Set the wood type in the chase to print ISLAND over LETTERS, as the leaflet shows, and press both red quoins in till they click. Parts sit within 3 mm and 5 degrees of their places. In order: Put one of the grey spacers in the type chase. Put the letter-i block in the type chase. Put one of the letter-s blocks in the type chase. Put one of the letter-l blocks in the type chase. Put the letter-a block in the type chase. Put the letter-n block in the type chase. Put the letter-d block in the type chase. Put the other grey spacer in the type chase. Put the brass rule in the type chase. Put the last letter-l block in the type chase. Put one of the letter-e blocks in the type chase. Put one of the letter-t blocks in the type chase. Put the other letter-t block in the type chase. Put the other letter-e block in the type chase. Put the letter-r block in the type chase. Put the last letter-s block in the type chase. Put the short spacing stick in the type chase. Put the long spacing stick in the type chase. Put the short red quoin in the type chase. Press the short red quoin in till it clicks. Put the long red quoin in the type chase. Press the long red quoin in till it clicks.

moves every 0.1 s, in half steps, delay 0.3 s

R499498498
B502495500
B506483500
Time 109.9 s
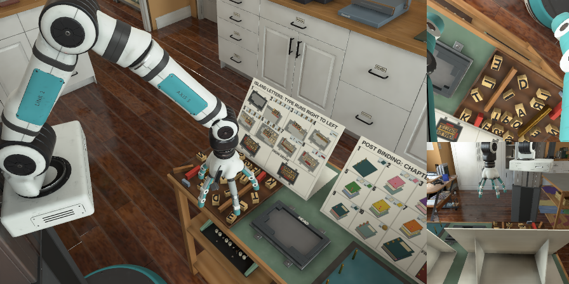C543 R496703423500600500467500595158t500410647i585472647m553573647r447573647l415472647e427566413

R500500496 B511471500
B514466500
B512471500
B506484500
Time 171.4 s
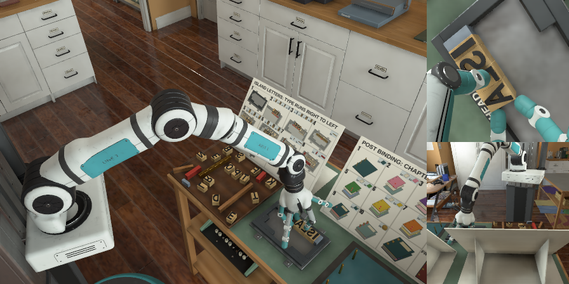C543 R556750422518596479437528573037t500473647i613464629m516522647r485522647l388463630e467627415

R495480502
R494468505
R486470513502504499500
R475480522504512498500
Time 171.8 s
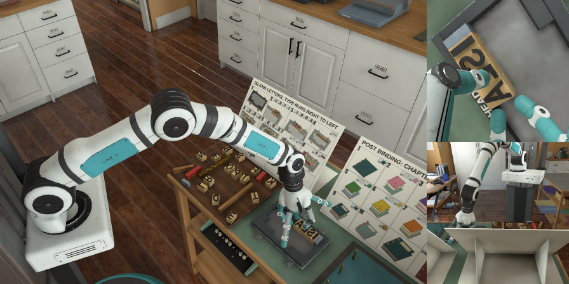C543 R555749423518596479437528573037t500473647i613464629m516522647r485522647l388463630e466626415

R459486540507522497500
R443488559510530498500
R425490578513540499500
R409492591514548498500
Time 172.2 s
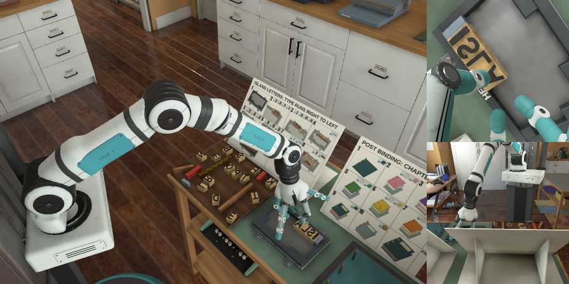C543 R552743427518596480442527577037t500473647i613464629m516522647r485522647l388463630e463621416

R404492598514552498500
R404494598515552500500
R404496598515552500500
R404496598513552501500
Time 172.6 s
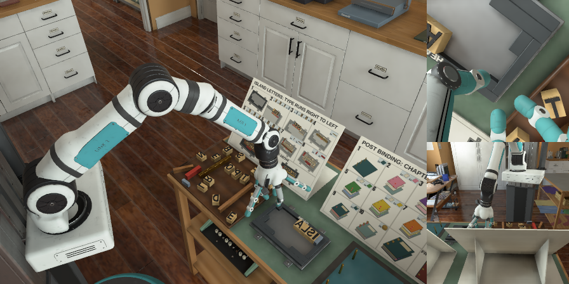C543 R534742445514598484471520594037t500473647i613464629m516522647r485522647l388463630e457614423

R404498598514552502500
R404500598514552502500
R404502598512552503500
R404504598511552504500
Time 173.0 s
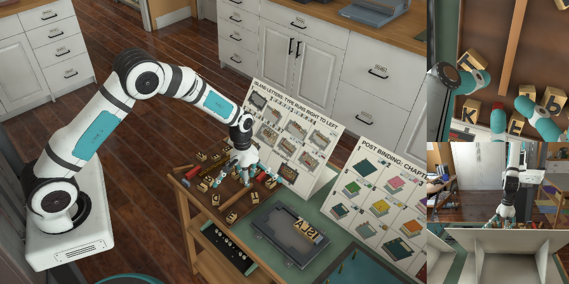C543 R513741468510599489510510599037t500473647i613464629m516522647r485522647l388463630e447608433

R404504598511552506500
R405506595511552506500
R419508583509546505500
R436508566506536504500
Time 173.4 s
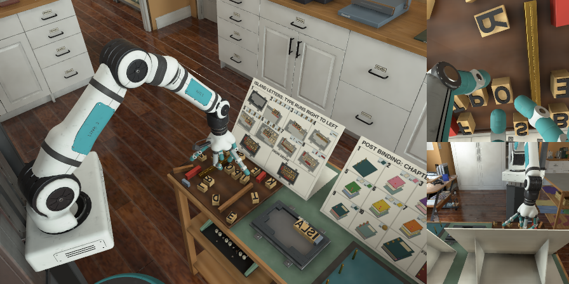C543 R492742490505600494548503588037t500473647i613464629m516522647r485522647l388463630e439607442

R455510547506524504500
R471510528505516502500
R486506513
R495500502501502502500
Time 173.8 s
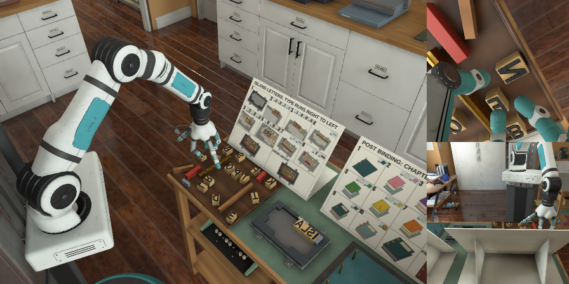C543 R476744507501600498573500569037t500473647i613464629m516522647r485522647l388463630e432608450

hold
hold
R499512498502498499500
R501524497502496499500
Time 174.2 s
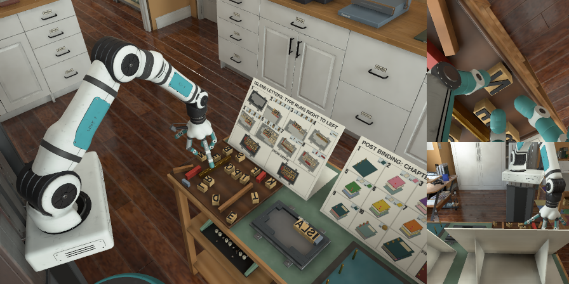C543 R473746510500600500576500565037t500473647i613464629m516522647r485522647l388463630e430610452

R501526497500496500500
R499520498
R497516497
R499508498
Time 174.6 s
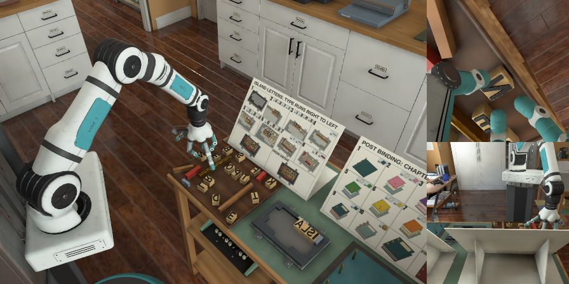C543 R473749510500600500575500566037t500473647i613464629m516522647r485522647l388463630e431611453

R499502498
hold
hold
hold
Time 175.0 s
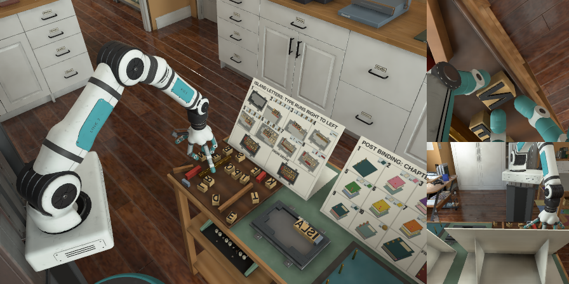C543 R473752510500600500575500566037t500473647i613464629m516522647r485522647l388463630e432614455

Rt500504500m497497500r502497500
Rt500506500m497496500r502496500
Rm497496500r503496500
Rt500506500m497495500r503496500
Rt500501500m496495500r503495500
Rt500503498i499500501m498497498r501498498
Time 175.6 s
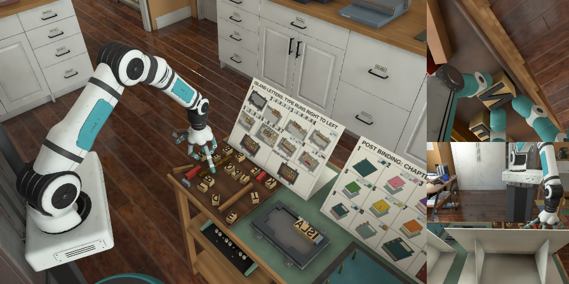C543 R473753510500600500575500566032t500477647i613464629m514520647r486520647l388463630e432614455

R499496498i496501504l502501502
R499488498i494502505m500499498r500499499l503501503
R499472498i496501503
R498458496
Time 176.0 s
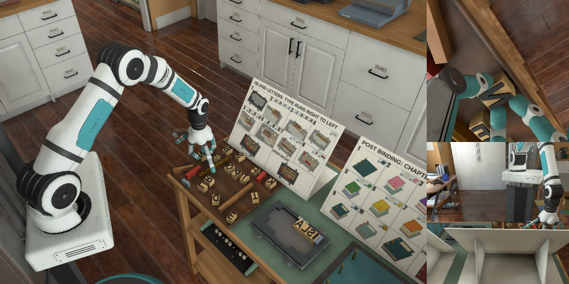C543 R473753510500600500575500566026t500478648i613464629m512517648r488517647l388463630e432614455

R505458491500502500500i498501502r500498499l502500501
R514470483500508500500
R527482468500518500500
R542486452500526500500i498500501m500498499l503501502
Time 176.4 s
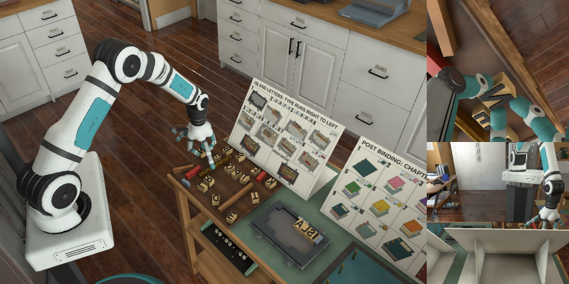C543 R473746510500600500575500566027t500479647i608465633m512518647r488518647l391465632e431611453

R560486434500536500500
R577488417500546500500
R585490407500552500500
R587490406500554500500
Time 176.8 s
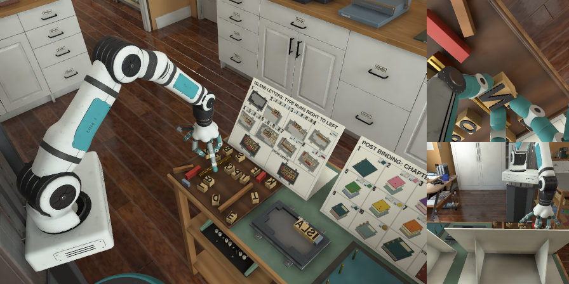C543 R481743502500600500584500554027t500479647i605466636m512518646r488518646l394465634e433607448

R587492406500554500500
R587494406499552498500
R587494406499552498500
R587496406500554500500m501498500r499498500
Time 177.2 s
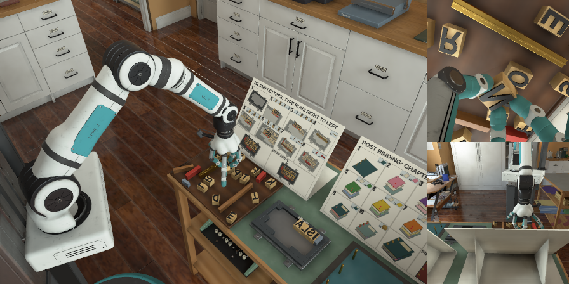C543 R497741485500600501598500522027t500479647i605466636m512518646r488518646l395465635e441606438

R587498406500554500500
R589500405497552499500
R587502406497552499500
R587502406499552498500
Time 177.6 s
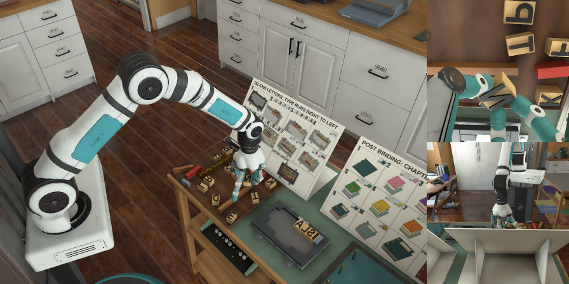C543 R519740462499600501597501476027t500479647i605466636m513518647r487518647l395465635e450609428

R580502414499548498500
R566504427500540500500
R550508445500530500500
R532510464499522498500
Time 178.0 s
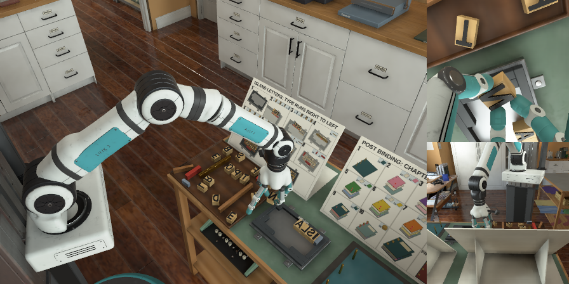C543 R539741441500600500580500440028t500479647i605466636m513518647r487518647l395465635e460616418

R517508479499512498500
hold
R501500497
hold
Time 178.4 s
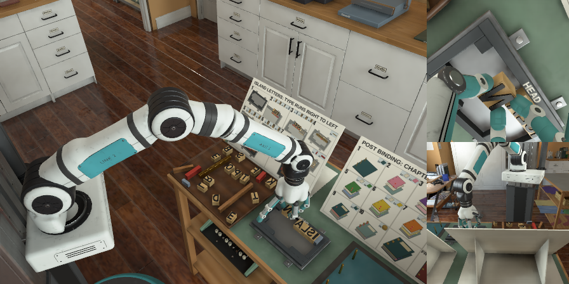C543 R549743431499600500566501425028t500479647i605466636m513518647r487518647l395465635e466623412

hold
R497512499501500497500
R496526500
R497530499
R501522502
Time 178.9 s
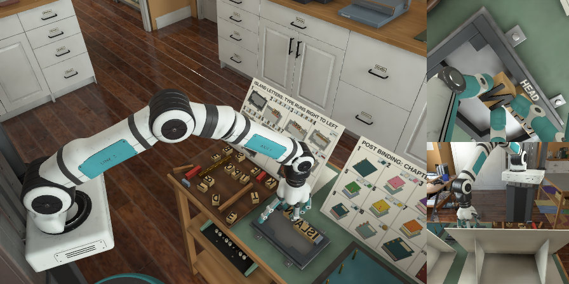C543 R549744430500600500566500424028t500479647i605466636m513518647r487518647l395465635e466624412

R500514500r500497499
R500510500
hold
hold
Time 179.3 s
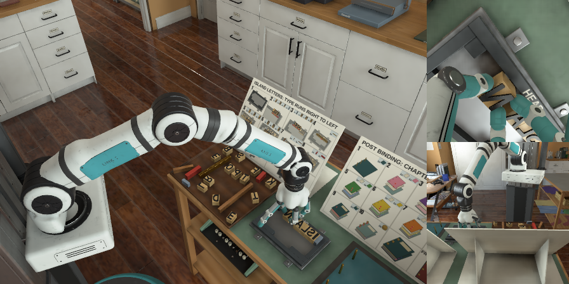C543 R549749431501600500565500424028t500479647i605466636m513518647r487518647l395465635e468627412

R497498499
hold
hold
hold
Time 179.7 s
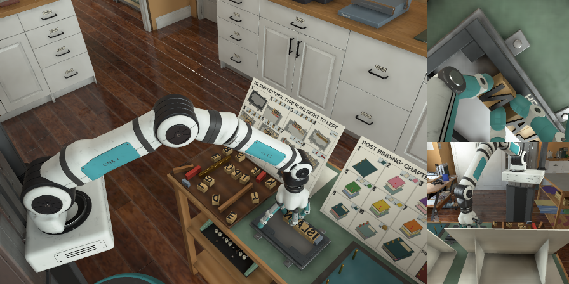C543 R549751431501600500566500424027t500479647i605466636m513518647r487518647l395465635e468629413

Rt500501500m500499500r500499500
Rt500501500m499500500r500499500
Rt500499500m500501500r500501500
Rm501501500r499501500
Rt500499500r499501500
Rt500498500m502501500r499501500
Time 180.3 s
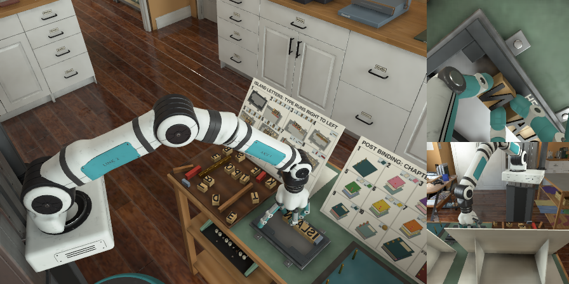C543 R549751431501600500566500424028t500478647i605466636m513518647r487518647l395465635e468628413

Rt500496500m504503500r498503500
Rm504504500
Rm504504500
R499498498
R499496498494502496500m503503501
R497494499483502488500
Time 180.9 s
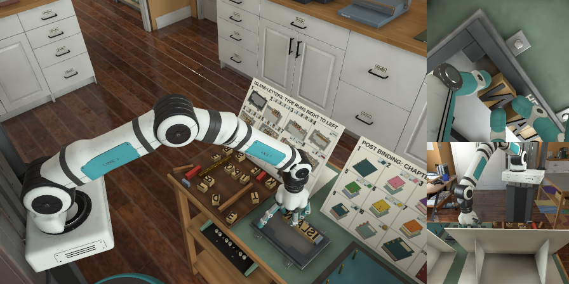C543 R549751431501600500566500424034t500475647i605466636m514520646r486520647l395465635e468628413

R496492500476500480500
R495490502471498476500i501500499m500500501l499500499
R499492498478500479500m499499501
R507496490488500488500i504499497m498498500l496499497
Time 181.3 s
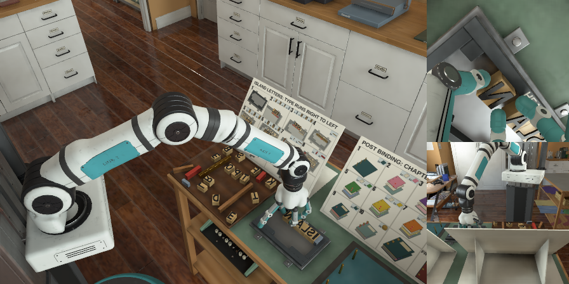C543 R549751431505600495565493424038t500473647i605466636m517523646r485521647l395465635e467627414

R514498483i505498496l495499497
R513498481i505498496l496499497
R510498484i504499497l497499498
R506498489
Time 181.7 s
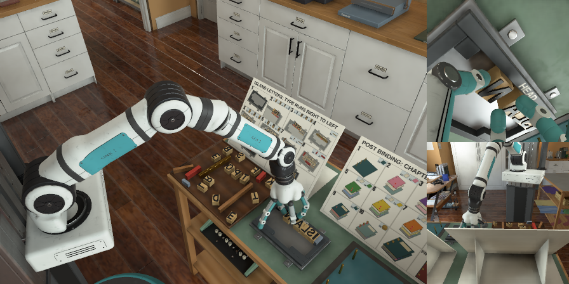C543 R550749430518596479563472427038t500473647i606465634m517522647r485522647l394465634e464623419

R503500492i501500499
Rl496499497
R499498498l497499497
Rl499499498
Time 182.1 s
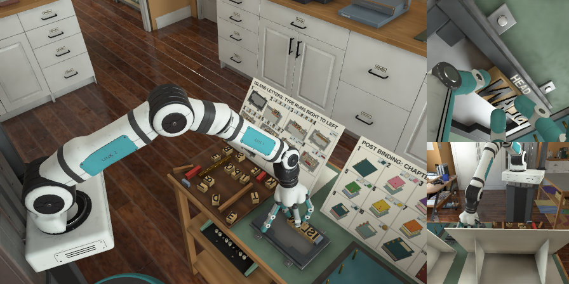C543 R553749427519596479563472427037t500473647i612464630m516522647r485522647l391465632e465625417

hold
R497498499t500501500m499499500r500499500
R495496502l499500500
R493486503
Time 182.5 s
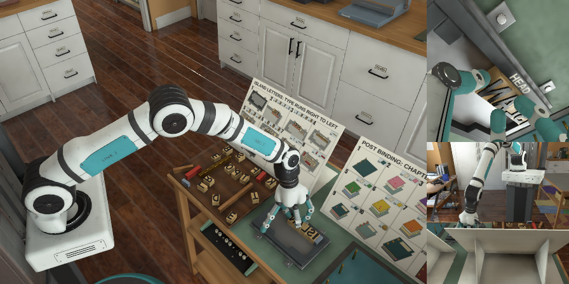C543 R553749427519596479563472427037t500473647i612464630m516521647r485521647l388464630e465625417

R495472502
R489466505500498500500
R477472508501494502500i501500499
R458480514501486506500
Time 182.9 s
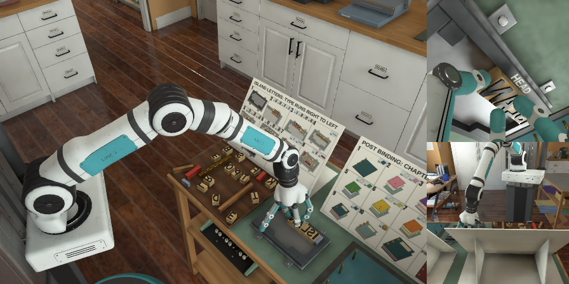C543 R552748427519596479563472427035t500474647i612464630m515521647r485521647l387463629e465624418

R440484523502478510500
R415488531504470514500
R393492540505462515500
R380496545506458517500
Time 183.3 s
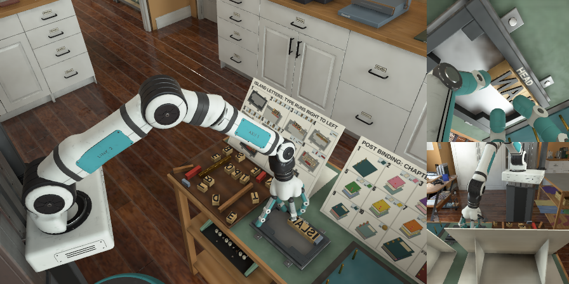C543 R547743429518596480567473431035t500474647i612464629m515520647r485521647l387463629e461617418

R378500546507456516500
R378502546509456516500
R376504547509456516500
R387506542508458514500
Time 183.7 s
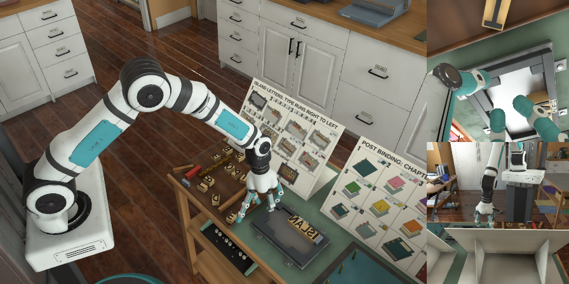C543 R525741438512598487586483451035t500474647i613464629m515520647r485521647l387463629e452606420

R406510534508466512500
R430514525509474509500
R453516517507482506500
R473512508503490503500
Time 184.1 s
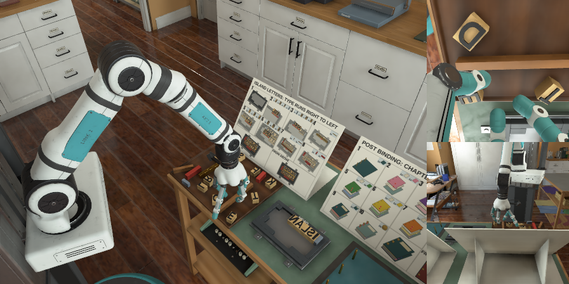C543 R499742449505600496598494481035t500474647i613464629m515520647r485521647l387463629e442598423

R487506501
hold
R499498498
hold
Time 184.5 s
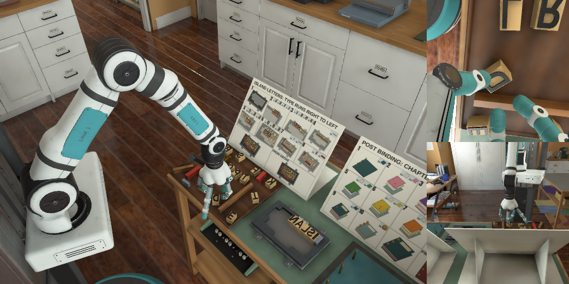C543 R488746453501600500600499496035t500474647i613464629m515520647r485521647l387463629e440597425

R499504498
R499516498
R500524500501502502500
R500522500
R498518496500500500500
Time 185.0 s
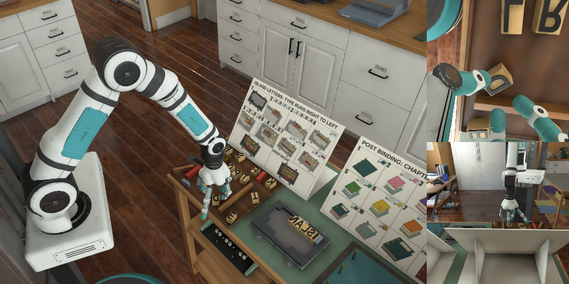C543 R488746454501600500600499496035t500474647i613464629m515520647r485521647l387463629e440597426

R498512496
R499508498
hold
hold
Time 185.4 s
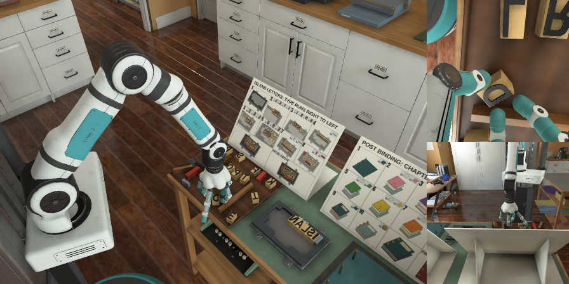C543 R488752454500600500600500495035t500474647i613464629m515520647r485521647l387463629e443601427

hold
Rt500505500m498497500r502497500
Rt500506500m497496500r503496500
Rt500506500m497495500r503496500
Rt500506500m497495500r503496500
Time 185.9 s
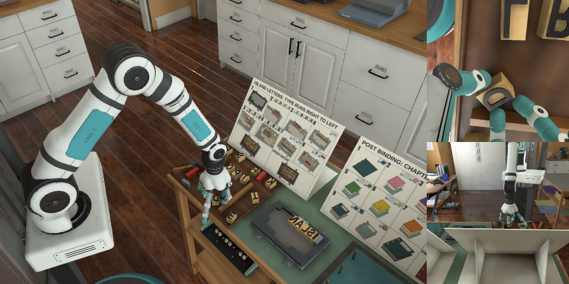C543 R488753454500600500600500495035t500474647i613464629m515520647r485520647l387463629e444602428

Rt500503498i499500501m499498499r501498499
Rt500504497i497501503m499498498r501498498l502501502
R499494498i496501503l503501502
R499486498t500503498i495501504l503501503
